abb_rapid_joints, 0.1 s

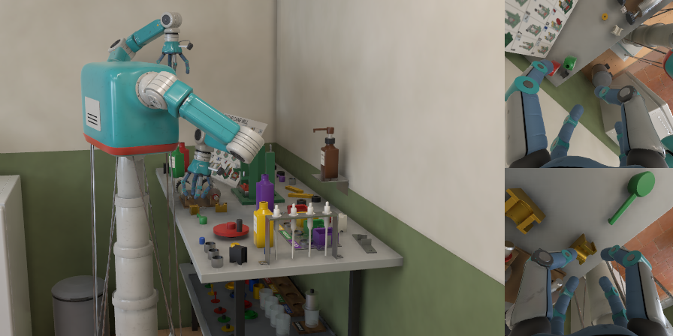R joints 42 45 -78 135 60 -88 -72, 186 -159 72, -21 5 -98, -95 23 21, 46, tips 0 -30 123, 30 0 123, 0 30 123, -29 0 123. L joints 79 89 -36 119 -57 115 -38, 309 347 477, 0 0 -100, -12 -99 0, 26, tips 0 20 123, 65 0 123, 0 -20 123, -66 0 123. Torso joints 590. Base. Camera -707 -2252 646, 46 86 -21, 88 -47 0
T_ROB_R: MoveAbsJ [42.2,45.1,-77.9,134.5,60.2,-87.6,-71.5], vmax, fine, tool0;
T_ROB_R: g_MoveTo 45.9;
T_ROB_R: Set_thumb [0.0,-29.7,123.3];
T_ROB_R: Set_index [29.6,0.0,123.4];
T_ROB_R: Set_middle [0.0,29.6,123.2];
T_ROB_R: Set_ring [-29.2,0.0,123.2];
T_ROB_L: MoveAbsJ [79.1,88.7,-36.1,119.1,-57.4,114.7,-37.5], vmax, fine, tool0;
T_ROB_L: g_MoveTo 25.9;
T_ROB_L: Set_thumb [0.0,19.5,123.0];
T_ROB_L: Set_index [64.6,0.0,122.8];
T_ROB_L: Set_middle [0.0,-19.8,123.1];
T_ROB_L: Set_ring [-66.0,0.0,123.1];
Set_torso [590.1];
Set_base [0.0,0.0,0.0];

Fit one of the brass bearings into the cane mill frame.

T_ROB_R: MoveAbsJ [41.3,43.8,-79.1,132.0,58.5,-86.5,-72.4], vmax, fine, tool0;
T_ROB_R: g_MoveTo 46.2;
T_ROB_R: Set_thumb [0.0,-30.2,123.1];
T_ROB_R: Set_index [29.3,0.0,123.5];
T_ROB_R: Set_middle [0.0,30.2,123.1];
T_ROB_R: Set_ring [-29.6,0.0,123.3];
T_ROB_L: g_MoveTo 26.0;
T_ROB_L: Set_index [63.9,0.0,122.8];
T_ROB_L: Set_middle [0.0,-19.4,123.9];
T_ROB_L: Set_ring [-65.1,0.0,123.0];
Set_base [-0.1,0.0,0.0];
